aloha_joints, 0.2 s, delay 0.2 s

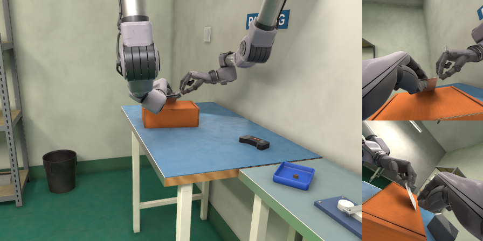R joints 23 -2 61 76 -86 -95, 491 -15 138, 1 65 -76, 4 76 65, 0, tips 14 43 124, 21 53 125, 5 51 125, -12 41 60, -27 39 54. L joints -18 -5 88 143 -28 -123, 439 52 139, 74 -47 -48, -62 -22 -75, 0, tips 15 -39 123, 21 -51 125, 5 -55 124, -12 -41 61, -27 -39 55. Torso joints 626. Base. Camera -778 205 377, 95 -16 -28, -16 -99 4
[-0.309, -0.091, 1.530, 2.499, -0.482, -2.154, 0.00, 0.015, -0.039, 0.123, 0.021, -0.051, 0.125, 0.005, -0.055, 0.124, -0.012, -0.041, 0.061, -0.027, -0.039, 0.055, 0.403, -0.030, 1.058, 1.328, -1.500, -1.651, 0.00, 0.014, 0.043, 0.124, 0.021, 0.053, 0.125, 0.005, 0.051, 0.125, -0.012, 0.041, 0.060, -0.027, 0.039, 0.054, 0.626, 0.000, 0.000, 0.000]

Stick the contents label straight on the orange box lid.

[-0.298, -0.079, 1.415, 2.609, -0.569, -2.267, 0.00, 0.015, -0.041, 0.123, 0.021, -0.049, 0.124, 0.005, -0.055, 0.124, -0.012, -0.041, 0.061, -0.027, -0.039, 0.055, 0.468, -0.135, 0.885, 1.253, -1.410, -1.737, 0.00, 0.014, 0.047, 0.122, 0.021, 0.051, 0.125, 0.005, 0.050, 0.125, -0.012, 0.041, 0.060, -0.027, 0.039, 0.054, 0.626, 0.000, 0.000, 0.000]
